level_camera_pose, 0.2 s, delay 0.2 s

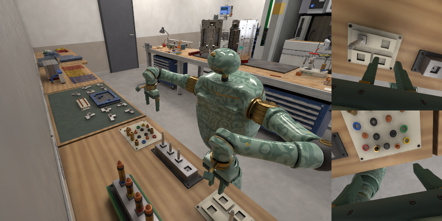R -99 516 1010, 0 100 0, -58 0 82, 110. L 173 562 433, 0 100 1, -58 -1 82, 34. Base. Camera 700, -1 48 88, 100 2 0
R475629503500600500442500582110 L543640358500600501442499582034 B500500500

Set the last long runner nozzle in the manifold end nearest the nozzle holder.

R475629502500600500442500582110 L552641340500600501442500582034
